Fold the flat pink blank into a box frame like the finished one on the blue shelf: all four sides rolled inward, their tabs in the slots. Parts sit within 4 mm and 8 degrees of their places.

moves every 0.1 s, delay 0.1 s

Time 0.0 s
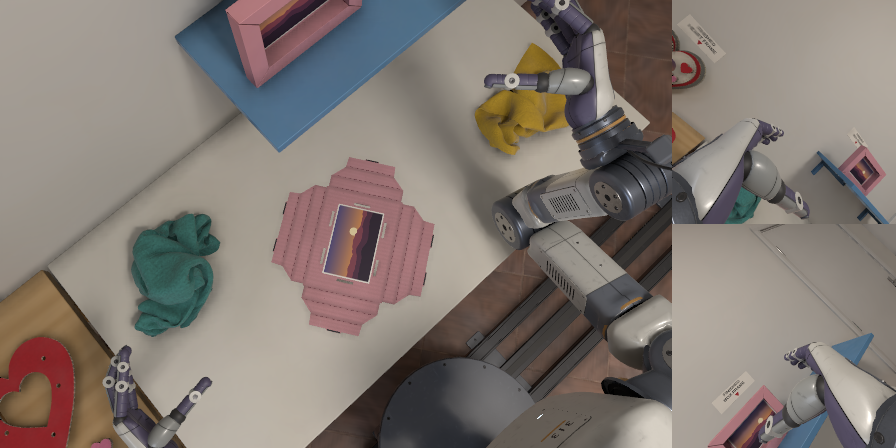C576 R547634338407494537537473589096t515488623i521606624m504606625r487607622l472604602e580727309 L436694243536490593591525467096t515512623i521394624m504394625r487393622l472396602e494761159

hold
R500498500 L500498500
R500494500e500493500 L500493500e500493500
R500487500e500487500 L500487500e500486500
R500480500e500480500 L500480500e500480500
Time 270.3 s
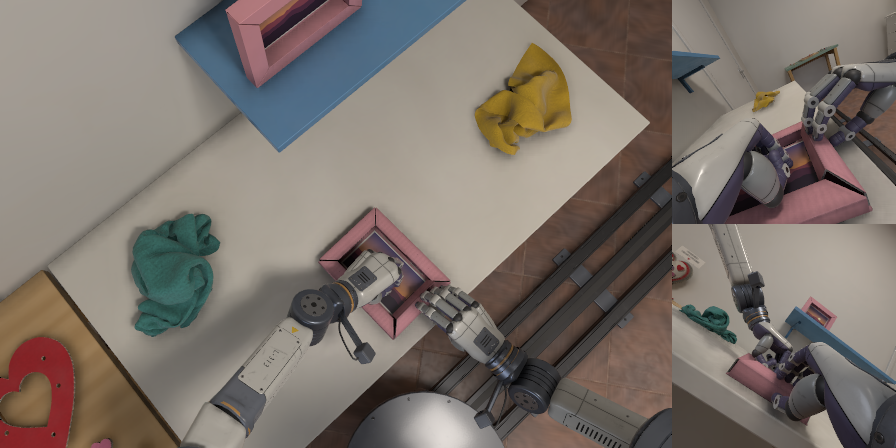C576 R538748270438558553457418538022t515530624i521565626m504569627r488564621l472566609e643706201 L524752283542591508438535430000t521456580i518455623m506456574r490460566l477461560e451672207

Li502509496
Rm501486494
Ri500499500m501486494 Li502510495
Rm501486494 Li500508496
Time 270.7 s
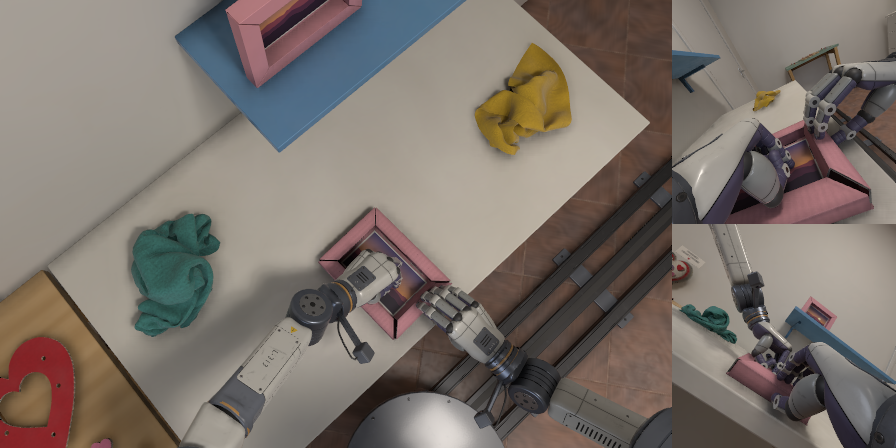C576 R538748270438558553456418538020t515529624i520563625m504566626r488564621l472566609e643706200 L523752283541591508438535430000t521456580i520458622m506456574r490460566l477461560e451672207

Rt500503499m500494497r500495500l500495500 Li501510495
Rt500508498i500499500m500496498 Li501506497
Rt501511497i500497499
Rt500507499i500498500m500497499r500499500
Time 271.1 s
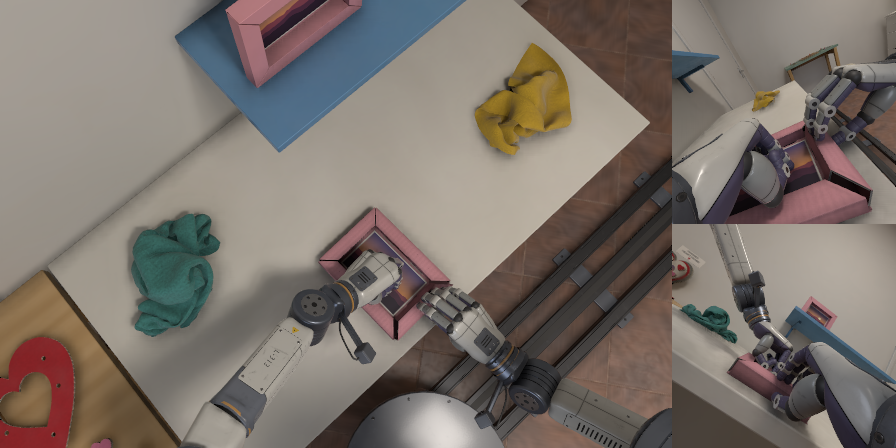C576 R538748270438558553456419538018t515531624i520563625m504566626r487562622l472562609e643706200 L524752283541591508438534430000t521456580i519460621m506456574r490460566l477461560e451672208

Rt500505499i500499500
Rr500498499 Li500505497
Li499504498
Rt500504499
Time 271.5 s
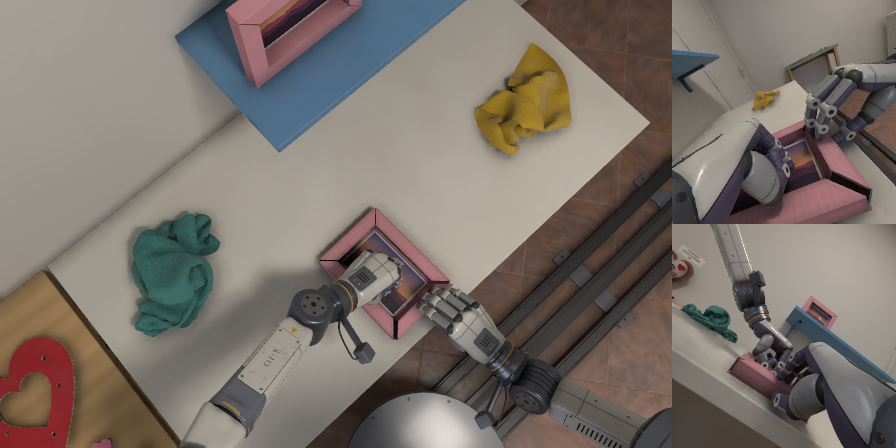C576 R538748270439558553456419538018t515532624i520563625m504566626r487563622l473562609e643706200 L524752283541591507438534430000t521456580i519460621m506456574r490460566l477461560e451672208

Rt500502500i500499500m500497499r500499500 Li501505498
R499502502498500498500t500501500i501500500
R498502503497500497500t500501500
R497503503496500496500t500499500i500501500 Li501504498
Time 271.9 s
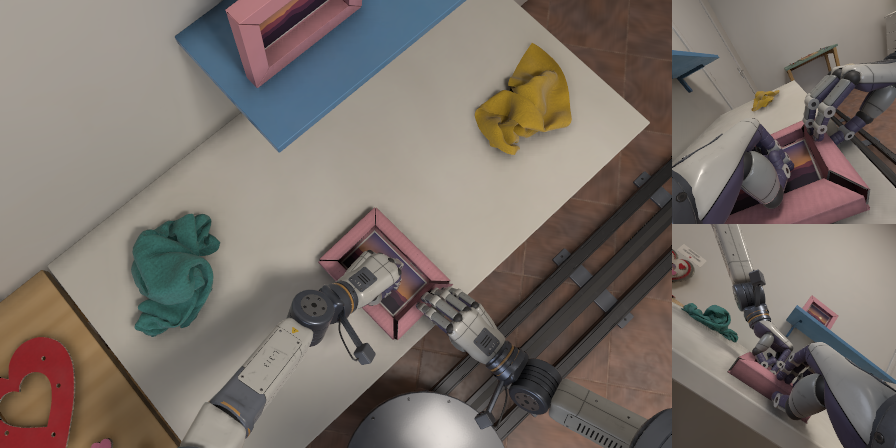C576 R538748270439560553455420539019t515532624i521564625m504566626r487563622l473561609e643705200 L524752283541591507437534430000t521457580i519460622m506456574r490460566l477461560e451672208

R497503504496500496500 Li500503498
R498503503497500497500m500498499 Li499502498
R499503502498500498500t500501500m500497499 Li499501499
R499503502t500503499i500498499 Li499500500
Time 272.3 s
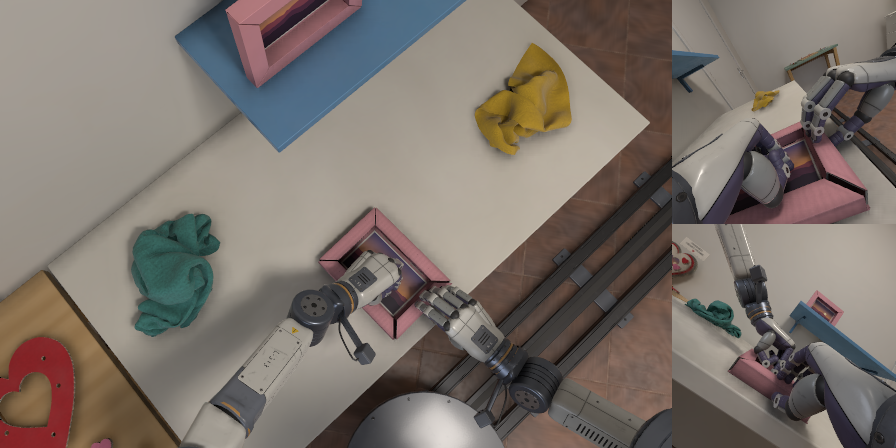C576 R538748270442564551452423542020t515531624i521565625m504567626r487563622l473561609e642706198 L524752283541591508438534430000t521456580i519460621m506456574r490460566l477461560e451672208

Rt500504499m500496498r500498499
Rt500504499
Rt500505499i500498500
R499504503497500498500
R498504503496500497500 Li498499500
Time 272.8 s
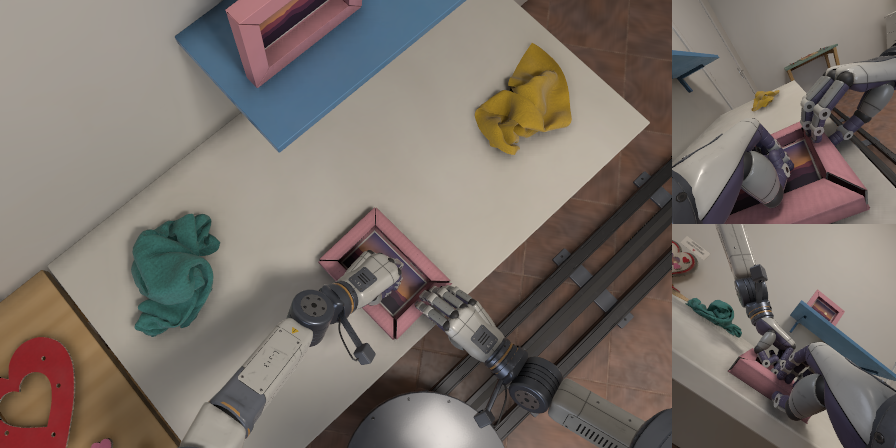C576 R537748270442564550451423542019t515532624i521564625m504567626r487563622l473561609e642706197 L524752283541591507437534430000t521456580i519460621m506456574r490460566l477461560e451672208

R498504503496500496500r501499500
R498504503497500496500
hold
Ri500497499
